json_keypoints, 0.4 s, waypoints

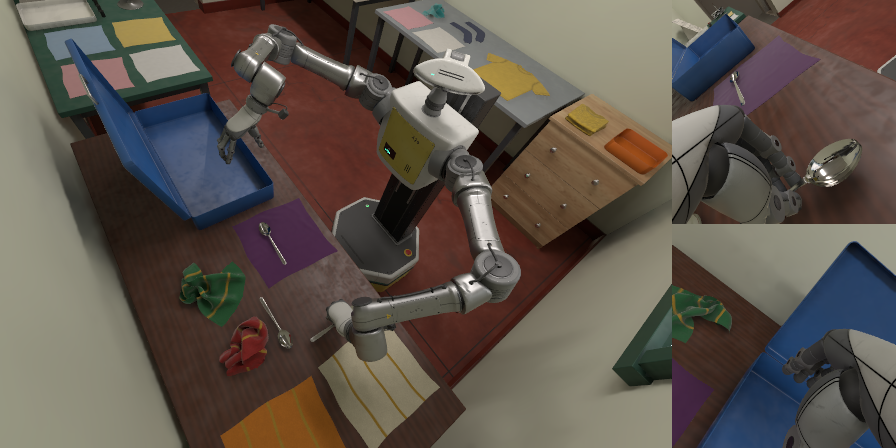R 649 -217 1044, 0 0 -100, 100 0 0, 104, tips 9 -10 133, 25 112 135, 7 113 135, -11 113 131. L 644 356 822, 0 0 -100, 6 100 0, 2, tips 17 -41 134, 26 -59 135, 6 -59 135, -11 -46 61. Base. Camera 905 474 1776, -40 -36 -84, -81 58 14
{"right": {"points": [649.0, -216.7, 1164.0, 586.9, -216.9, 1044.1, 710.6, -216.9, 1043.9], "thumb": [8.8, -10.0, 133.1], "index": [24.9, 112.2, 134.9], "middle": [6.5, 112.7, 135.3], "ring": [-11.4, 113.1, 131.3]}, "left": {"points": [644.0, 355.8, 941.7, 644.7, 367.2, 821.7, 643.4, 345.4, 821.6], "thumb": [17.0, -41.2, 133.9], "index": [25.9, -59.2, 135.1], "middle": [6.5, -59.2, 135.2], "ring": [-10.7, -45.9, 60.7]}, "base": [0.0, 0.0, 0.000]}

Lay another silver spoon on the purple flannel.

{"right": {"points": [649.6, -217.2, 1163.7, 587.3, -217.2, 1043.9, 711.0, -217.1, 1043.5]}, "left": {"points": [645.2, 342.9, 957.2, 645.0, 353.3, 837.2, 644.9, 333.3, 837.2], "thumb": [17.7, -51.2, 130.7], "index": [24.7, -54.1, 133.3], "middle": [6.0, -54.7, 132.8], "ring": [-10.7, -46.1, 60.4]}, "base": [0.3, -0.4, 0.000]}
